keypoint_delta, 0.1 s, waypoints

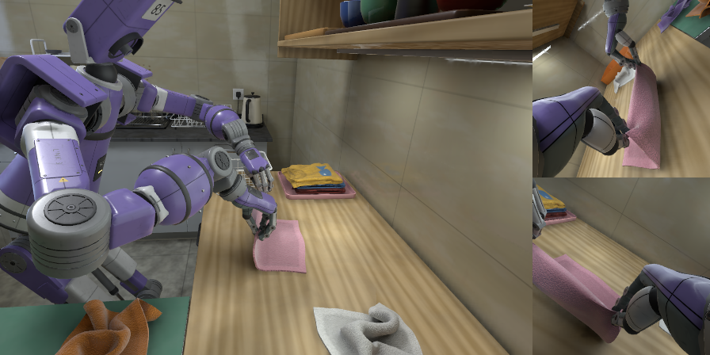R -1 416 661, 4 99 11, 98 -5 17, 0, tips 16 37 124, 22 52 126, 5 48 125, -12 47 122. L 1 415 881, 34 94 -9, -41 23 88, 0, tips 14 -39 124, 22 -53 126, 7 -50 125, -13 -47 122. Base. Camera 528, 1 38 92, 100 -4 0

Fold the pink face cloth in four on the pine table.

R541511499474498497474502496t505539477i495472485m500488493r500500500 L542507504480505491478505490t507461477i497525487m498511493r500500500 B500500500
